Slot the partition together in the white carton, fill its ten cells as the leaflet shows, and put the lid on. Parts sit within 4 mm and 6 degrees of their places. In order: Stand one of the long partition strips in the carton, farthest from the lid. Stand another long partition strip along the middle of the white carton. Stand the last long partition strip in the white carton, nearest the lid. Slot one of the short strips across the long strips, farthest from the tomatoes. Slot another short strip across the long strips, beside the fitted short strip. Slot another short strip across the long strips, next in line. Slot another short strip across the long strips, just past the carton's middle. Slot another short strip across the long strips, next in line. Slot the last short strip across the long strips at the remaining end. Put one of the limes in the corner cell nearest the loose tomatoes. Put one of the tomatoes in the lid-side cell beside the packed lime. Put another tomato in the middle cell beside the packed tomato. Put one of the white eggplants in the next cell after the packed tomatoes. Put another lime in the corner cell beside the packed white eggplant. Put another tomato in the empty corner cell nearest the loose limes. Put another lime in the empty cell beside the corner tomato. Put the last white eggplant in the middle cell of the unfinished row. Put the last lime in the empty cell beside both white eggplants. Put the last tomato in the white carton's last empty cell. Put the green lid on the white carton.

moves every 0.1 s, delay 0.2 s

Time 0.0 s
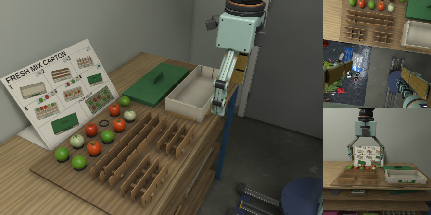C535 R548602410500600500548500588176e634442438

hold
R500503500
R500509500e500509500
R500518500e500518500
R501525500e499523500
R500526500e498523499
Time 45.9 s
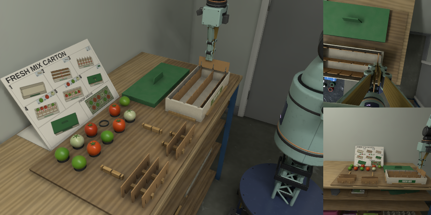C535 R560635554499600499548501587002e610447528

R500508500
R499510500500500500500
R500512500
R500515500
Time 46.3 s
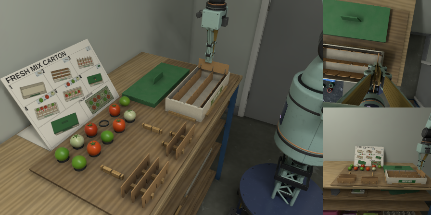C535 R559638554499600500548500587002e608448529

R500517500
R500517500
R500515500
R500512500
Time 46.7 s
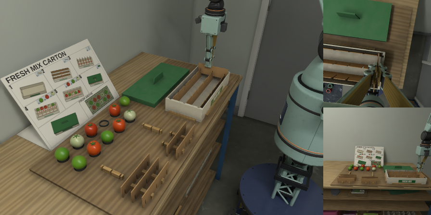C535 R559644554500600500548500588002e602451531

R501509499
R500507500
R500504500
hold
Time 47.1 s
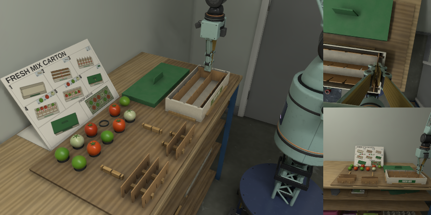C535 R559650554499600500548500588002e597454534

hold
hold
R499500499
R499500498500500500510
R499500499500500500506
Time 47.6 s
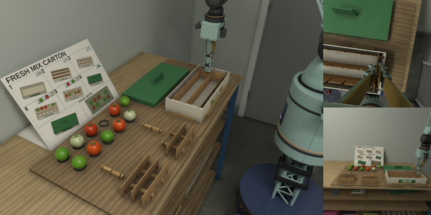C535 R559650554499600500548500588002e596455534

hold
hold
hold
R500501499
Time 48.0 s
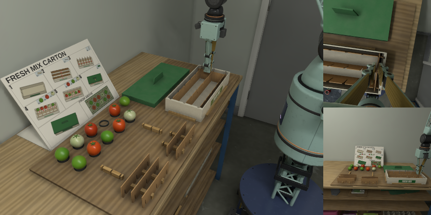C535 R559650553500600500548500588012e596455534

hold
hold
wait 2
R500493500
R499484498500500500506
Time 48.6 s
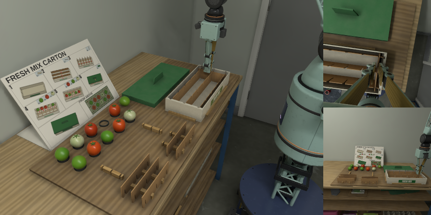C535 R559650553499600500548500587012e596455534

R496478487500503500500
R491479474500507499500
R487485463500512499500
R485493457499516500500
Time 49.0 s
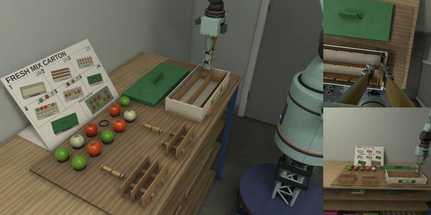C535 R558643550499600501551500586018e601451530

R484499454499519500500
R483500453498519500500
R483500453498519501500
R484500453498519501500
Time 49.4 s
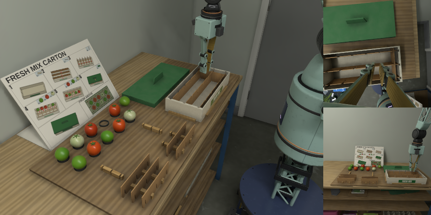C535 R551640532500600502571498571018e600449517

R484501453497518501500
R483501453497518501500
R483500453497519501500
R484500453497519500500
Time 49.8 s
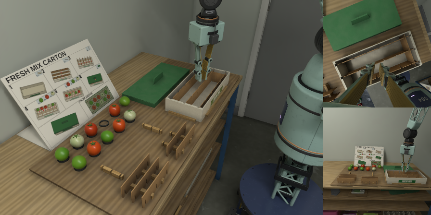C535 R544640512500600502587499549018e597450505

R484501454497519500500
R483501453497519501500
R483501453498519501500
R484500453498518501500
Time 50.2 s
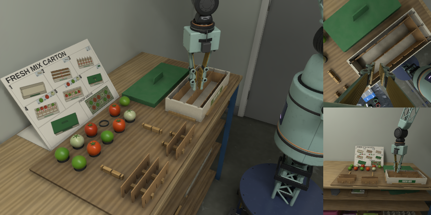C535 R537640492501600502597499522018e593451494

R483501453497518501500
R484501453497519500500
R483501453498519500500
R483501453498519501500
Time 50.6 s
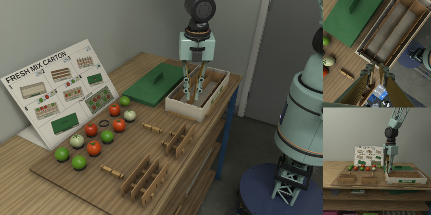C535 R530640472500600502600500495018e590454482

R484500453498519501500
R484501454498518501500
R484503457498516501500
R486504462497514501500
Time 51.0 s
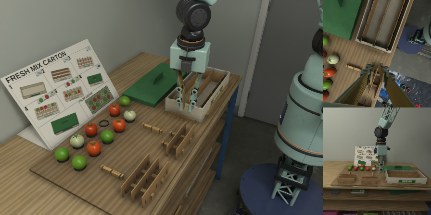C535 R523640453501600502594500467018e586457471

R490507473497509500500
R495508485
hold
R499503499
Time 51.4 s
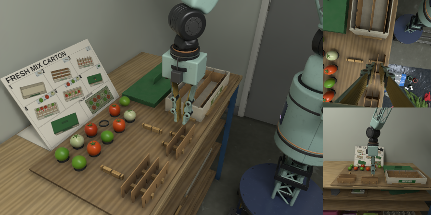C535 R518642439501600501587500451018e583461462

hold
hold
hold
hold
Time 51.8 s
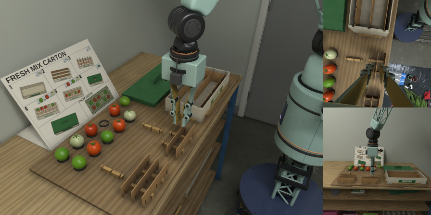C535 R518643438501600500587499451018e582462462

hold
R500503500
R500507500
R499513500
R499517500
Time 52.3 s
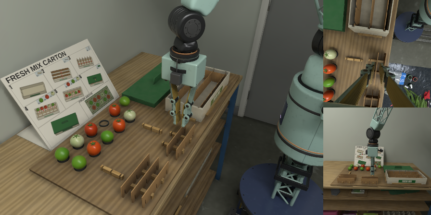C535 R518643438500600500587499452018e581462462

R500517500
R501514500
R500508500
R500506500
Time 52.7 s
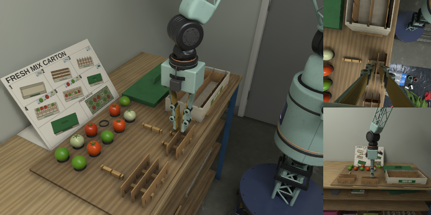C535 R518650438501600500587499452018e577466460

hold
hold
hold
R500500500501500500482
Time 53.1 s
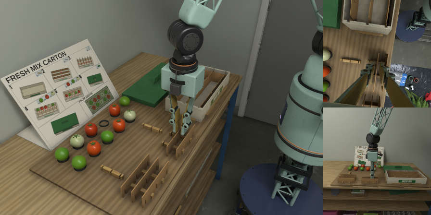C535 R518653438501600500587499452018e575467460

hold
R500500500500500500500
hold
hold
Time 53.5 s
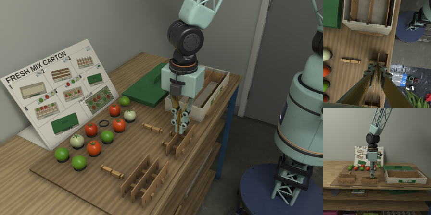C535 R518653438501600500588500452002e575467459

hold
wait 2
R500492500
R500481501
R501466503
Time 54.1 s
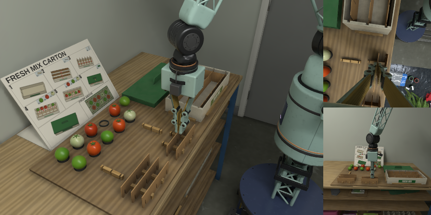C535 R518653438500600500588500452002e575467460

R502458507500499500500
R507461519500494500500
R511472531500489499500
R513483540500485499500
